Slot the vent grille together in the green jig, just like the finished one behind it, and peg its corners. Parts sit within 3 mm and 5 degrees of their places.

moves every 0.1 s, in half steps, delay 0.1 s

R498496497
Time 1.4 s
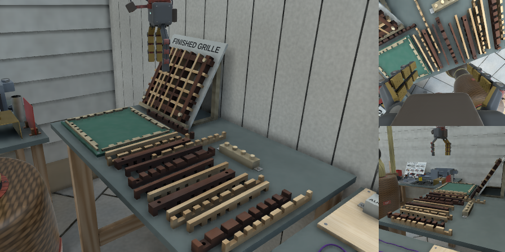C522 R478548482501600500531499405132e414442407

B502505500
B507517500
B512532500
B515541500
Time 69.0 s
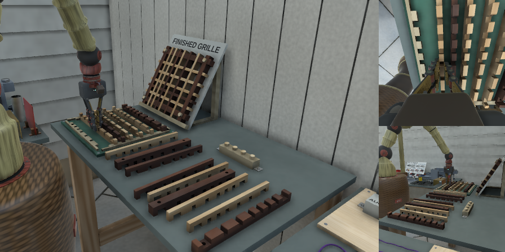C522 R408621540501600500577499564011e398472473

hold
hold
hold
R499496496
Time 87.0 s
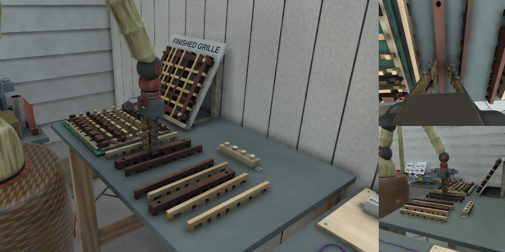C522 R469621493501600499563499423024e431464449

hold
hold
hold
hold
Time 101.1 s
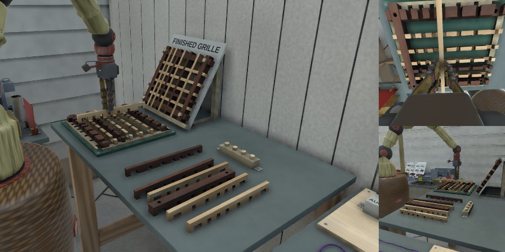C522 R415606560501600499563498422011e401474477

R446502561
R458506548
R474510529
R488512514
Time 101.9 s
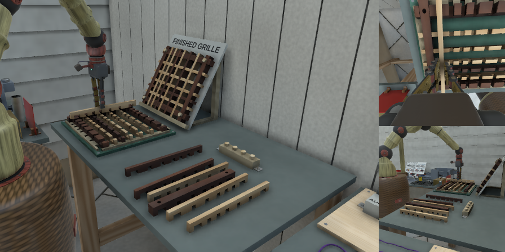C522 R405609572501600500563499422011e396481485

R500498497
R500502497
R499506496
R498508497
R498508497
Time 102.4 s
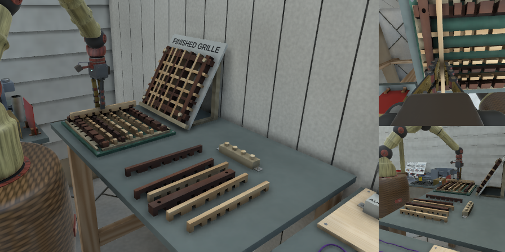C522 R405611572501600500563499422011e397482485

R498508497
R499508496
R499510496
R499510496
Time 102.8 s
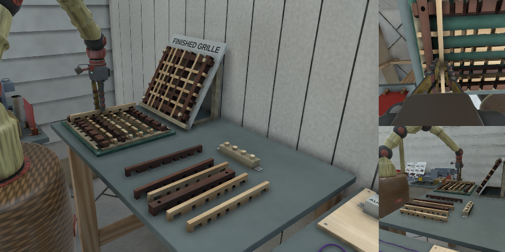C522 R405613572501600500563499422011e397484486

R499508496
R498506497
R496504498500498500500
hold
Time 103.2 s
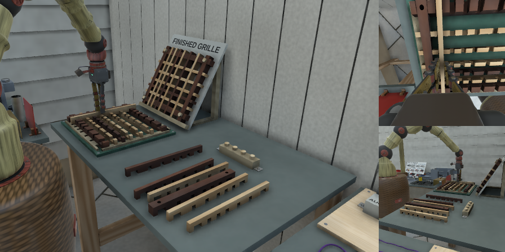C522 R405615572501600500563499423011e397485487

R499502496
R501500494
R499502496
R498502497
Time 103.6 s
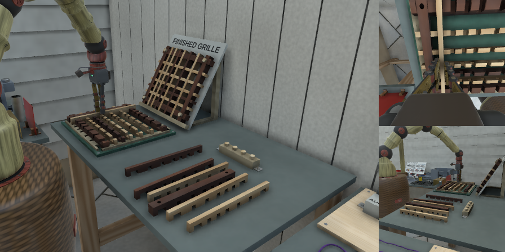C522 R405615572501600500564499423011e397485487

R499502496
R499504496
R499504496
R498504497
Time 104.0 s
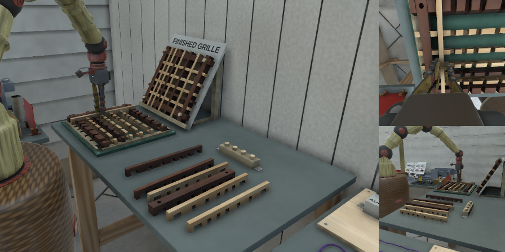C522 R405616572501600500564499423011e397485487

hold
hold
R498498497500500500510
R498494497500500500507
R498484497
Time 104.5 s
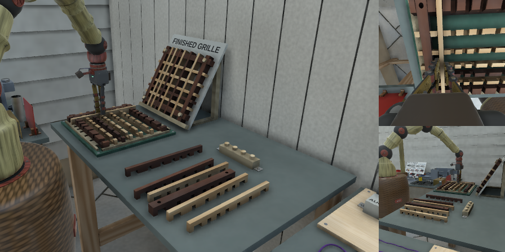C522 R405616572500600500564499423011e397486487

R500474493
R508476484
R517488476
R513504481
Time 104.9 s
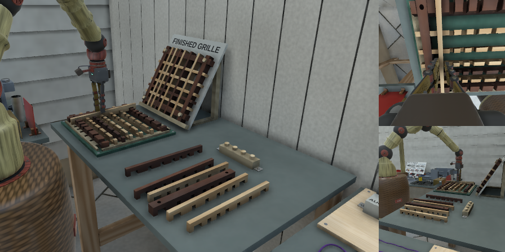C522 R406613571501600500564500423019e398482484

R506514491
R497512500
R497506500
R498502497
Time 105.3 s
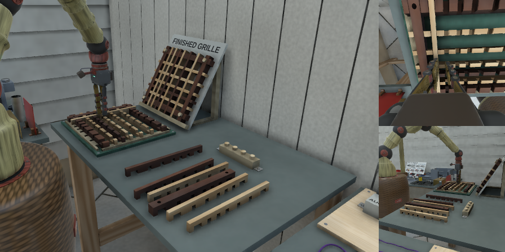C522 R408616569500600500564499423018e398483485

R499502496
R499504496
hold
R499506496
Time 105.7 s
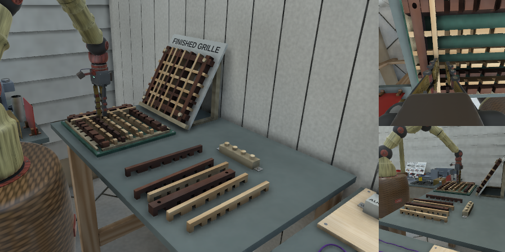C522 R408616569501600500564500423018e398484485

hold
hold
R500488493499500498506
R507470485
R526456461
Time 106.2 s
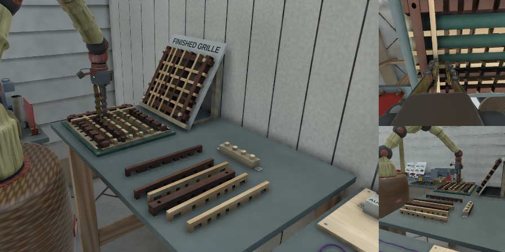C522 R408614568501600500564499423018e398482484

R548454433
R563466413
R566480410
R566492410
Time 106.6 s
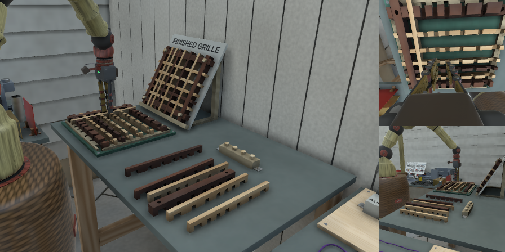C522 R421607552501600500564500423024e404470473

R567496412
R568498409
R568496409
R568496409
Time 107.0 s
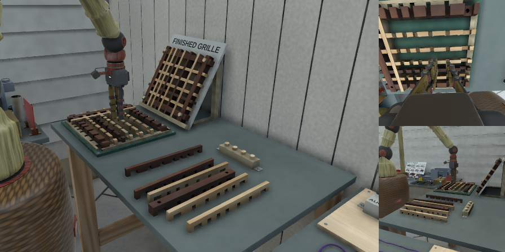C522 R436607533501600500564500423024e411464462

R568496409
R568498409
R566496410
R566496410
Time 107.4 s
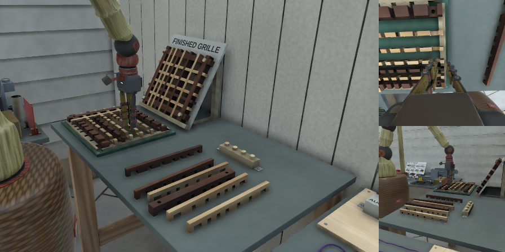C522 R450607514500600500564500423024e418460452

R568496409
R568498409
R568496409
R568496409
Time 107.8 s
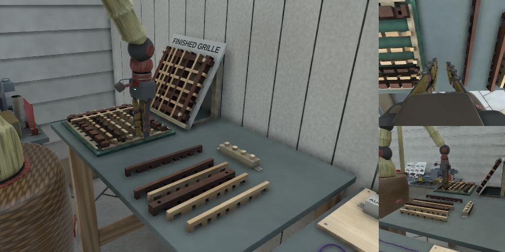C522 R465607494500600500564500423024e424457442

R569496411
R568498409
R568498409
R568496409
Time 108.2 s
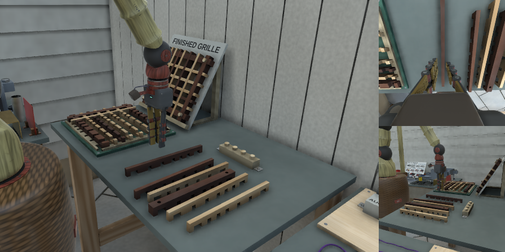C522 R480608475500600500564500423024e431456433

R571498410
R569504411
R564512414
R553522430
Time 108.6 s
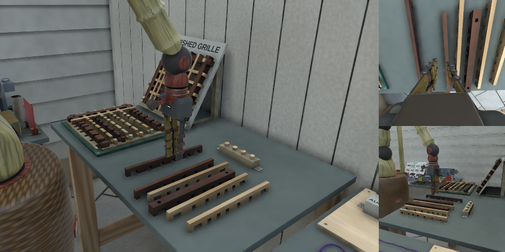C522 R496610455500600500564500423024e439457425

R540528446
R524528468
R511524487
R500514497
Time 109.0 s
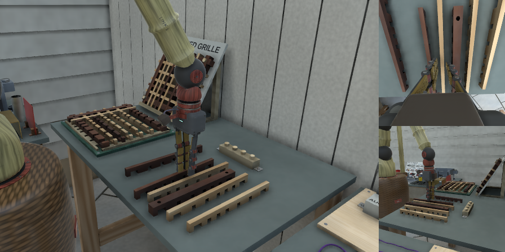C522 R500616449500600499564499423024e445461423

hold
hold
hold
R500510497
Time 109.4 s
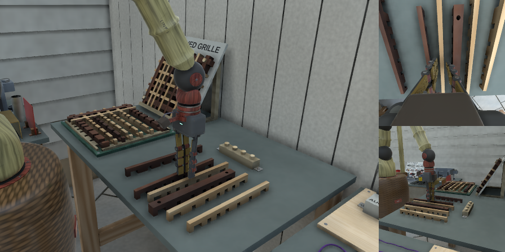C522 R500616449501600499564499423024e445461424

R500522497
R499522498
R499510498
R499502498
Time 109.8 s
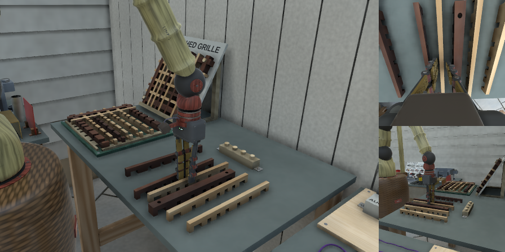C522 R500620450501600499564499423024e448464425

hold
hold
R499496498500500500476
hold
hold
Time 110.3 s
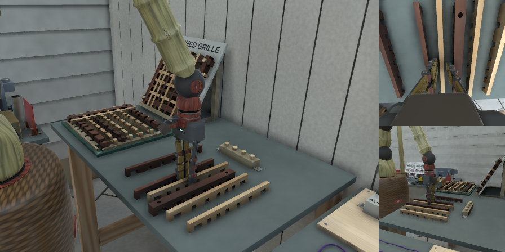C522 R500621450501600499564499423024e448464425

hold
hold
hold
hold
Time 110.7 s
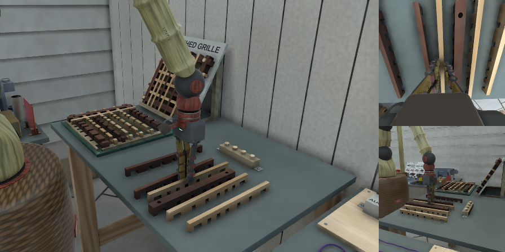C522 R500621450501600499564499423012e448464425

hold
hold
hold
hold
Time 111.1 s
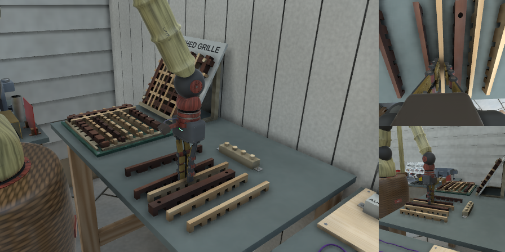C522 R500621450501600499564499423011e448464425

hold
R500478497
R497458500
R481438518
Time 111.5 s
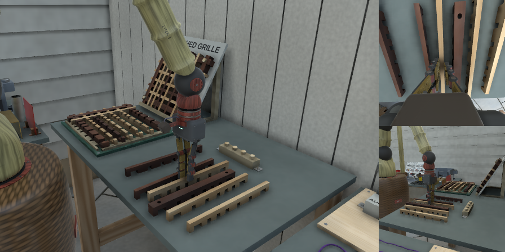C522 R501617450501600499564499423011e445462424

R462434540
R448446565
R438466579
R433484585
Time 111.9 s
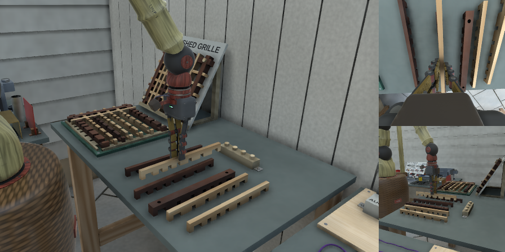C522 R490606462502600498564498423011e435455427

R433492585
R430498585
R430498585
R430496587
